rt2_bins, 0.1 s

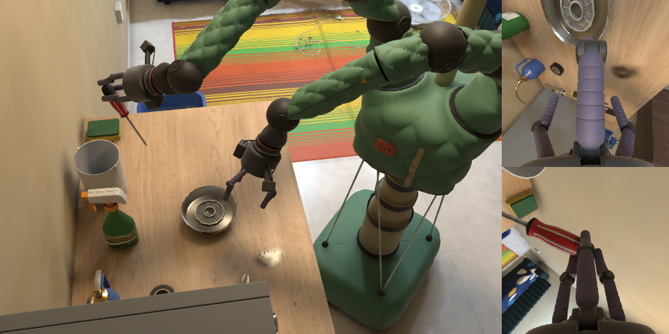R 670 -605 331, 24 -85 -47, 90 1 45, 30. L 627 -234 157, 45 -14 -88, -85 25 -47, 102. Camera 1215 212 1203, -51 -36 -78, -60 80 1

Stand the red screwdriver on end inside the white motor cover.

0 145 123 135 119 124 143 207 128 128 128 128 128 128 0
